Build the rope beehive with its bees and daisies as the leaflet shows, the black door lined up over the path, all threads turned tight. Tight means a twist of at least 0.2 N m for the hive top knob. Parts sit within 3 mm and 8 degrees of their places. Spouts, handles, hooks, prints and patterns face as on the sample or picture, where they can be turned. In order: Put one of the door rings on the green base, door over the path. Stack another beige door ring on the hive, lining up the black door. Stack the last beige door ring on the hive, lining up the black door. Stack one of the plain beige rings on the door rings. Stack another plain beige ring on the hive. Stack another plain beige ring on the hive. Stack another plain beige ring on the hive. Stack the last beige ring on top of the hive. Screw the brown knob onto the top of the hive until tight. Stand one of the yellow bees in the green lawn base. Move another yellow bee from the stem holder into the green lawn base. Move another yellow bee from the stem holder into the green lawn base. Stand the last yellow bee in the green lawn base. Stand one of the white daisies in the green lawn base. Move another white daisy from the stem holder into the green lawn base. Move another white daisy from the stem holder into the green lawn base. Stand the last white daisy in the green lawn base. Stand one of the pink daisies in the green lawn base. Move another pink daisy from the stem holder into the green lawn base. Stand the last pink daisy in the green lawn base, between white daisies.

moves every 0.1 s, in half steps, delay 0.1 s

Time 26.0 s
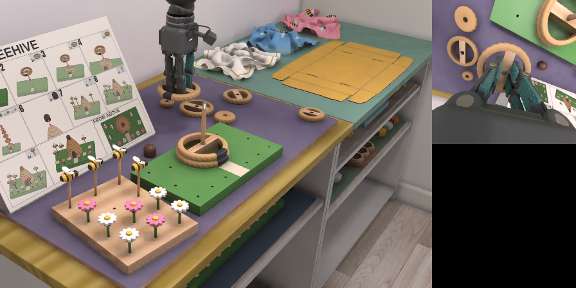C530 R484623550499600500457500410017e577499508

R522412440500456500500
R528418436500456500500
R529420432500458498500
R527420432500458498500
R527420430498458498500
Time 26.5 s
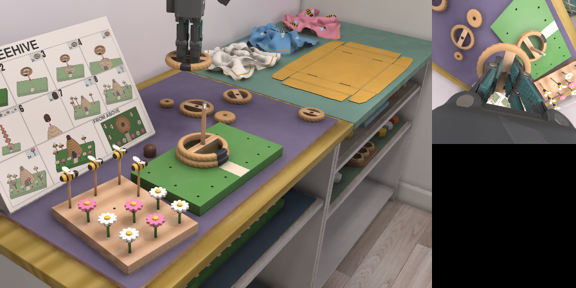C530 R491598532500600501501501400017e594485502

R529422430498454500500
R529432430498448500500
R526478436500440498500e542494523
R520532446500436498500e519512539
R510580469498442498500
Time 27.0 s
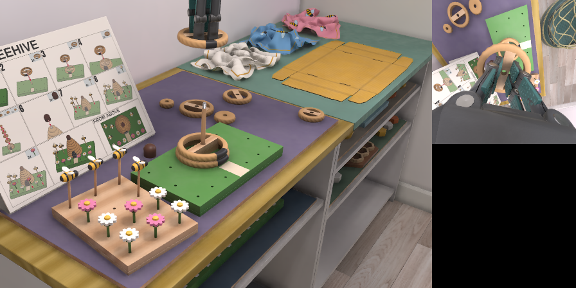C530 R497587516500600501545501411017e607481505

R503600490498452500500
R500602498498458500500
R500592498498464500500
R500566498500476502500
R502540500500488502500
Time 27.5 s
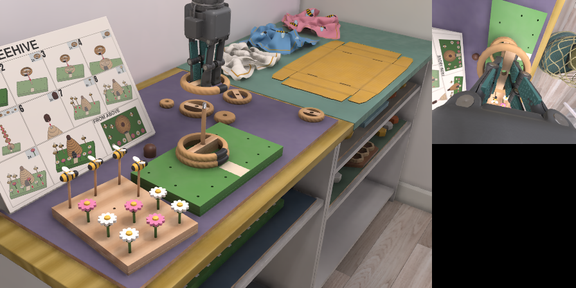C530 R498612513500600500577499436017e599490516

R502516498
hold
hold
R500498500
hold
R500504498
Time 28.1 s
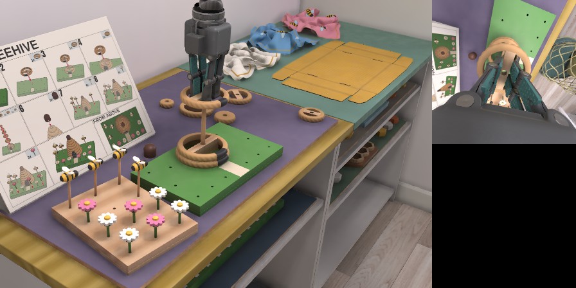C530 R498615513500600500579500439017e598491516

R500510498
R500518498
R500522500
R500522500
R500516498
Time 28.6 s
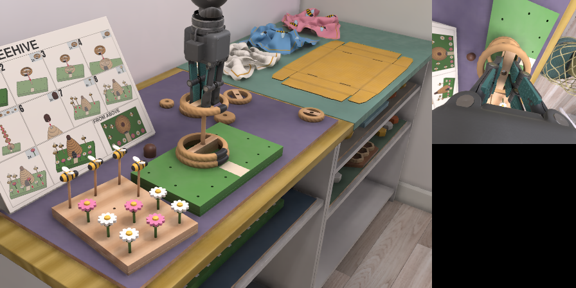C530 R498621513500600500579500439017e596492517

R500508498
hold
hold
R500514500
R500532500
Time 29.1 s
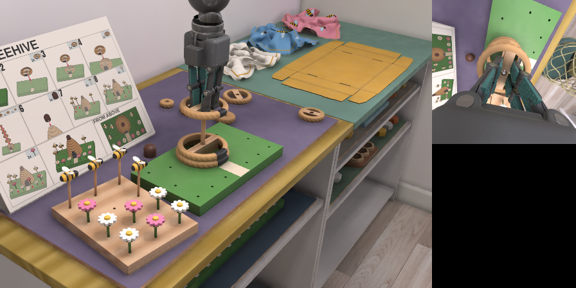C530 R498622513500600500579500439017e595493517

R500552500
R500564498
R500566498
R500562498
R500544498
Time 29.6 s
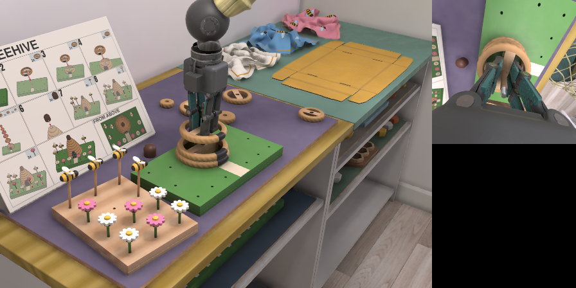C530 R498639513500600500579500439017e586499518

R500526498
R502510498
hold
hold
R500502500
R500502500498500500510
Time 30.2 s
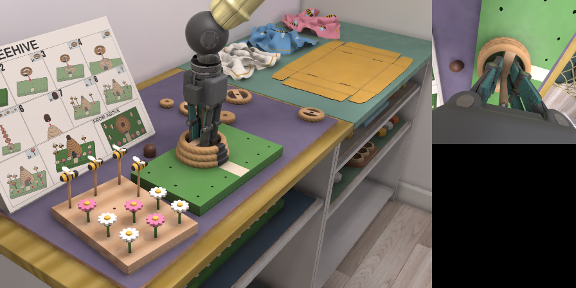C530 R498642513500600500579500439017e584500517

R500502500498500500508
R500500500
hold
R500496498
Re502502504
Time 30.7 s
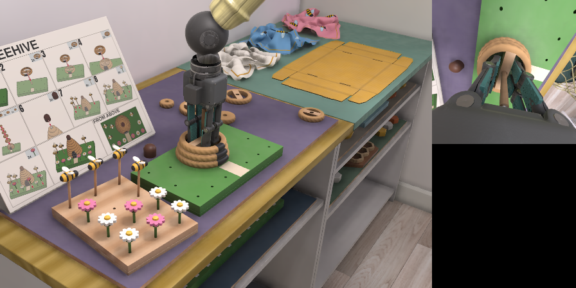C530 R498642513500600500579500439025e584500518

hold
hold
hold
R500486500
R500468500
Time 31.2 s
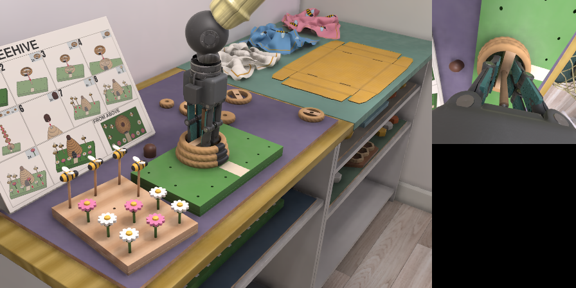C530 R498642513500600500579500439025e585500518

R500440500
R500416498
R500398498
R500398506502504500500
R497424536502518500500e536480503
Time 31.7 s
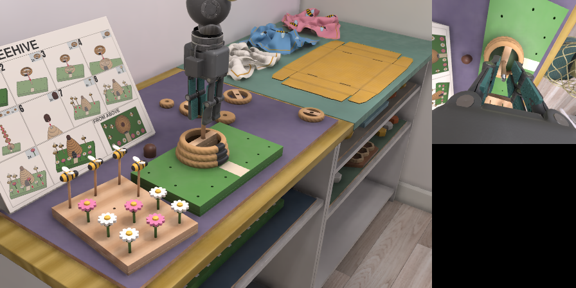C530 R498621513499600500579500439025e597492516

R495458569500530500540e519498515
R492500593498536498540
R491530599500536498540
R491546595500536500540
R492552593502536500538
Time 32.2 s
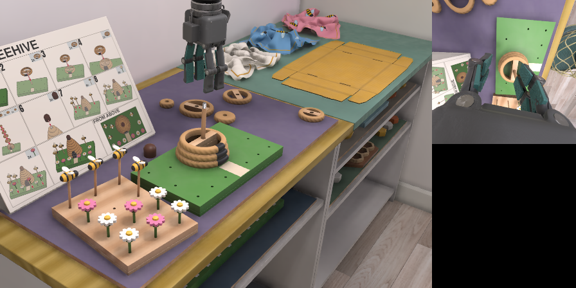C530 R496619536500600499555499417079e596496522

R495554595502532500500
R492554593502528502500
R492556591502528502500
R492558591500528500500
R492560589500528500500
